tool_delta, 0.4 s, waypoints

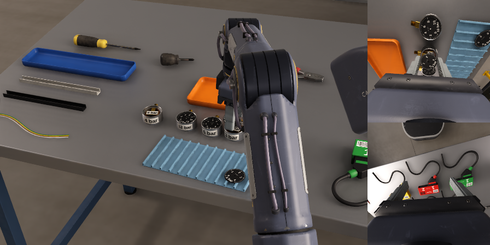R 439 699 821, 0 100 0, -85 0 53, 110. L 40 842 1131, -11 99 5, -44 0 -90, 44. Camera 892, -5 60 80, 100 9 0

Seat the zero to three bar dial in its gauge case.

R500500500500500500500 L509500509500500500494
